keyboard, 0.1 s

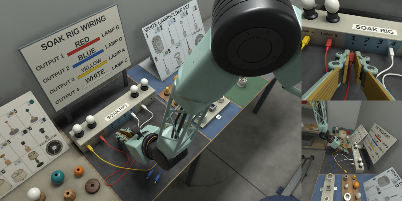R -127 889 532, -54 62 56, 72 0 70, 12. Base. Camera 944, 0 78 63, 100 0 0

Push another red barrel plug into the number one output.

> a2 w2 x12
